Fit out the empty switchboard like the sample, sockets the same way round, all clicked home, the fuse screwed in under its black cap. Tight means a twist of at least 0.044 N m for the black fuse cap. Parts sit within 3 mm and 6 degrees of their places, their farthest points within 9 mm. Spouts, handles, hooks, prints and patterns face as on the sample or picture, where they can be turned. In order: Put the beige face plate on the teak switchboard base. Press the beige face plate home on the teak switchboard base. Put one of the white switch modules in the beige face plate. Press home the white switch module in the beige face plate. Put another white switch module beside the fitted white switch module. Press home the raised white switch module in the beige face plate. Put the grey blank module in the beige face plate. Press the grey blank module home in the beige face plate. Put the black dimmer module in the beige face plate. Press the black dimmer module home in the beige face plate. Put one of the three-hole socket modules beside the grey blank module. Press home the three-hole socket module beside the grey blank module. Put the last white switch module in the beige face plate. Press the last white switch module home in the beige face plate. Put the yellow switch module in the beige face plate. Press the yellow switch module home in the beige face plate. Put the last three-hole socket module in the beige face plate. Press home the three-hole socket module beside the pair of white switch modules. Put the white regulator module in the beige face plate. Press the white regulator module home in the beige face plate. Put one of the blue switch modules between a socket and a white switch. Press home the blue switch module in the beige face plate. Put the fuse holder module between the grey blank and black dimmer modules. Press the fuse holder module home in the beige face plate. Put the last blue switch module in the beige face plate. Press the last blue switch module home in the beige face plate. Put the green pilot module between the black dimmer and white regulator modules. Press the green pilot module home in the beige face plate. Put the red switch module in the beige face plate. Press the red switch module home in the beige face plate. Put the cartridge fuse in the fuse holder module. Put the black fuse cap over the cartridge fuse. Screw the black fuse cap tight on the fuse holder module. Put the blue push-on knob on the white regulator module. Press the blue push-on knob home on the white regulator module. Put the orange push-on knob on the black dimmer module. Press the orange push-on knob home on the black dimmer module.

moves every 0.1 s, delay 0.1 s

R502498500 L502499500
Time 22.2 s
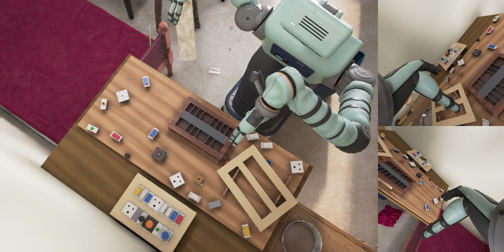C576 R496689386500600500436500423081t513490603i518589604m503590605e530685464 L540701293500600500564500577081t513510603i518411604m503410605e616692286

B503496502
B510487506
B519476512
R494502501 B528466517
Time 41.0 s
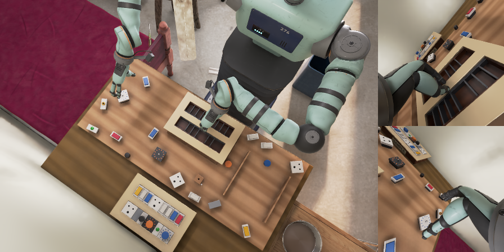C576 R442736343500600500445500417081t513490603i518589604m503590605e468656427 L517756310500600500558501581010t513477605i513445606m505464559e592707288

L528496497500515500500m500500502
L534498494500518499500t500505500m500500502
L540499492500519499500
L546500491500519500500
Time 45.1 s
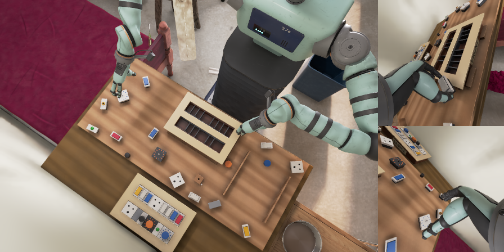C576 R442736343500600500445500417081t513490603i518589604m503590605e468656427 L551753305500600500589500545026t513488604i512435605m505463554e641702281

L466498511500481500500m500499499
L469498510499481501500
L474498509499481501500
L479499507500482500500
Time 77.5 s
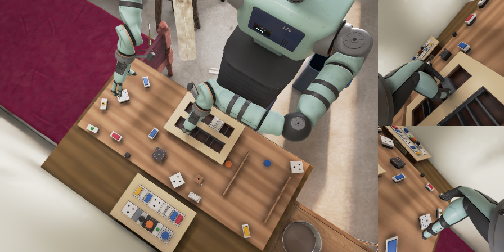C576 R443736344500600500445500417081t513490603i518589604m503590605e468656426 L501758309499600500555501584011t512477604i513445604m505463562e580703295

L501500499500500500500t500499500i500500501e500496499
L498489497501500501500t500510501i500490501m500501500
L493486492502499503500t500520501i500482501m500500501
L487489487503499506500t500518501i500484500
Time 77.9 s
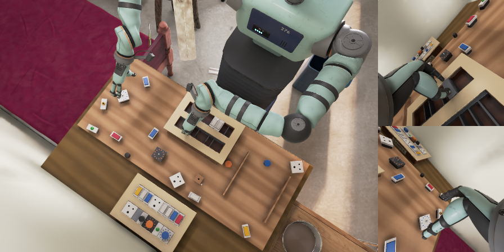C576 R442736343500600500445500417081t513490603i518589604m503590605e468656426 L499756307498600501555500584017t513481604i513439605m505463561e580701295

L479494480505499509500m500500501
L472497473507499511500
L466500467508498513500
L464502465508498515500
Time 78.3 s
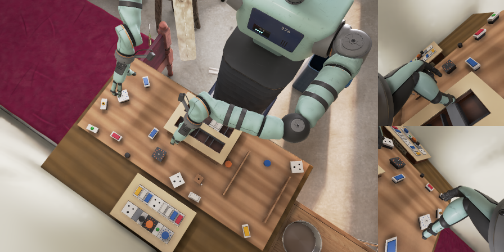C576 R443736344500600500445500417081t513490603i518589604m503590605e468656427 L488754298485598510553499585037t513495605i513427605m505463562e580704295

L468505470507499514500
L474508476505499511500
L483511483503499508500
L490512489502499506500
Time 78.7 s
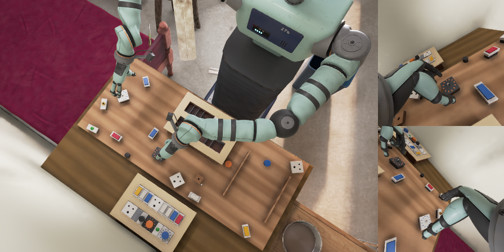C576 R442736343500600500445500417081t513490603i518589604m503590605e468656427 L474758286469593519552499586038t513495605i513427605m505463562e575710300

L496510495
L500506499
hold
hold
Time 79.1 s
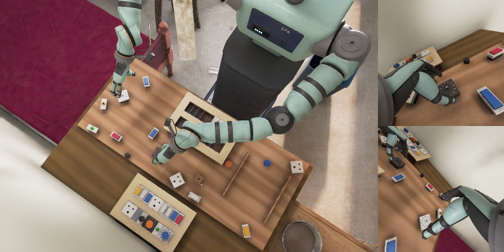C576 R442736344500600500445500417081t513490603i518589604m503590605e468656427 L471762284465592520551500586038t513495605i513427605m505463562e573712304

hold
hold
L502503500
L502508500
L502509501
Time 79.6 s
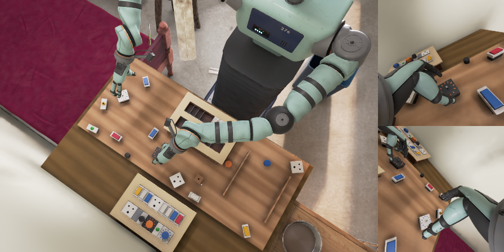C576 R442736344500600500445500417081t513490603i518589604m503590605e468656427 L471763284465592520551500586038t513495605i513427605m505463562e573713304

L502508501t500498500i500503500
L501506501t500495500i500506500
L502504501
L502502501t500496500i500505500
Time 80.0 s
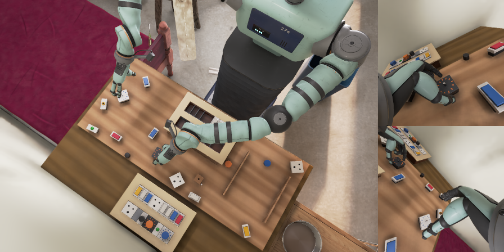C576 R442736344500600500445500417081t513490603i518589604m503590605e468656427 L471767284465592520551500586034t513494605i513429605m505463562e572715306

L502500501t500497500i500505500
Lt500497500i500505500
Lt500496500i500502500
Li500503500
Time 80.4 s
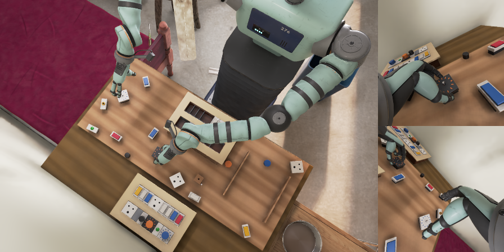C576 R442736344500600500445500417081t513490603i518589604m503590605e468656427 L471768284465592520551500586028t513490605i513435605m505463562e572716306

Lt500492499i500508499m500500498
Lt501488498i501512498m500500497
L502497500
L502492500t500487498i501514497m500500497
L504485501i501514498e502491495
L510473504m500500497e510486485
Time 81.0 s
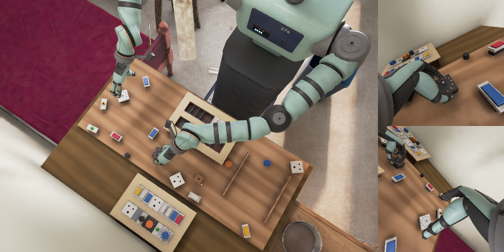C576 R442736344500600500445500417081t513490603i518589604m503590605e468656427 L471767284465592520551500586026t513488604i513436605m505463559e572715306

L518464508e519485477
L531468512501501500500e531489471
L542476517m500500498e539493470
L548486519501502500500e542497473
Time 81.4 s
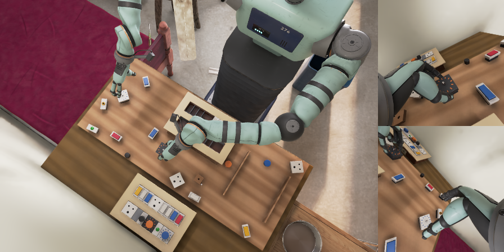C576 R442736344500600500445500417081t513490603i518589604m503590605e468656427 L478755287465591520551501586026t512488604i512436605m505463556e581709296

L551494520e542500478
L551499520501502499500m500499498e540501482
L548501520501503499500e538501486
L540504517
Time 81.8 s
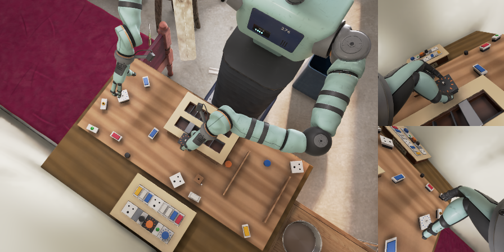C576 R442736343500600500445500417081t513490603i518589604m503590605e468656427 L500751295465591521553501585026t512488604i512436606m505463554e600709285

L531506513
L518506507
L508504503
hold
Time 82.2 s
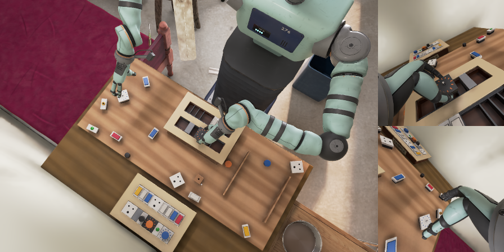C576 R442736344500600500445500417081t513490603i518589604m503590605e468656427 L513754300466591522554500584026t512488604i512436606m505462553e610710282

L501500501
hold
hold
L501499500
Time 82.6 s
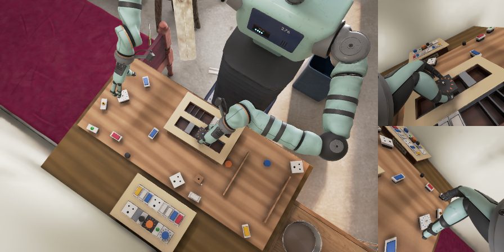C576 R442736344500600500445500417081t513490603i518589604m503590605e468656427 L513755301466591523555500584026t512488604i512436606m505462553e610711282

L500499500499500501500
L500500500
L501502500
L501503500
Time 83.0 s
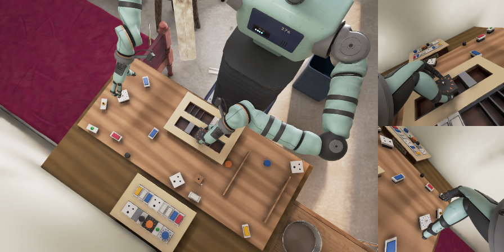C576 R442736344500600500445500417081t513490603i518589604m503590605e468656427 L513755300466591522555501584026t512488604i512436606m505462553e610711283

L501502501
L501502501
L501502501
hold
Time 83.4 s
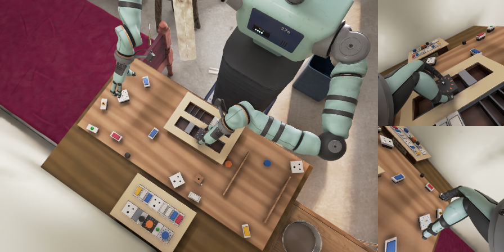C576 R442736344500600500445500417081t513490603i518589604m503590605e468656427 L513757300466591522555501584026t512488604i512436606m505462553e610713283

hold
hold
L502500500
L502501500t500490499i501510498
Lt500497500i500503500
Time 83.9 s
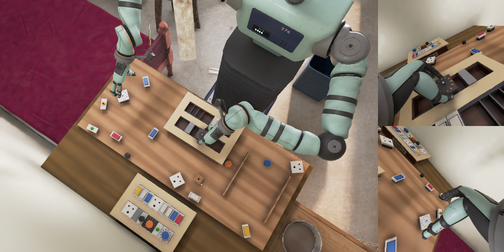C576 R442736344500600500445500417081t513490603i518589604m503590605e468656427 L513758300466591522555501584026t512488604i512436605m505462553e610713283

L501500501t500501500i500499500
Lt500501500i500499500
Lt500502500i500498500
Lt500502500i500498500
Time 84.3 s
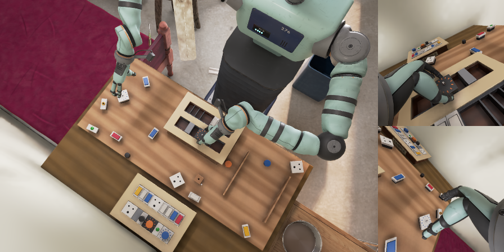C576 R442736344500600500445500417081t513490603i518589604m503590605e468656427 L513758300466591522555501584029t512490604i512434606m505462553e610714283

Lt500505500i500493500m500500501
Li500493500m500501505
Lt501503500m500500505
Lm500500505
